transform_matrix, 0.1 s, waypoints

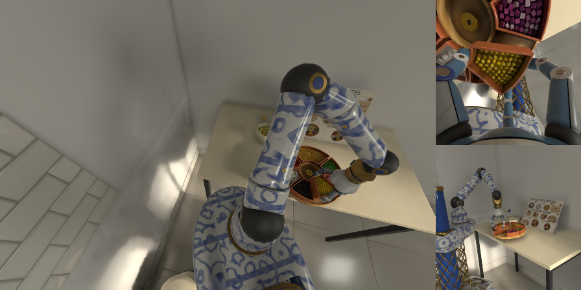R 104 -363 127, 3 1 -100, -100 -2 -3, 91, tips 0 -76 146, 36 21 146, -37 21 146. Base. Camera 9 130 776, 55 -16 -82, -27 -96 0
matrix: 0.019 -0.999 0.027 0.104 -1.000 -0.019 0.005 -0.363 -0.005 -0.027 -1.000 0.127; gripper: 0.091; thumb: 0.000 -0.076 0.146; index: 0.036 0.021 0.146; middle: -0.037 0.021 0.146
base: 0.000 0.000 0.000

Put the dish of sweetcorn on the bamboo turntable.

matrix: -0.103 -0.994 0.027 0.092 -0.995 0.103 0.002 -0.375 -0.005 -0.027 -1.000 0.128; gripper: 0.078; thumb: 0.000 -0.068 0.147; index: 0.032 0.015 0.145; middle: -0.032 0.015 0.145
